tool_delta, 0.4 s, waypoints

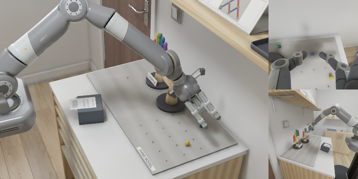R 277 1003 1261, 56 82 9, 25 -6 -96, 36, tips 0 -31 175, 30 124 157, 0 29 178, -30 124 157. Base. Camera 1127, 0 59 81, 100 0 0

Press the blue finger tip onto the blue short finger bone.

R483506537515502480501t500499500m500500500r500499501 B500500500
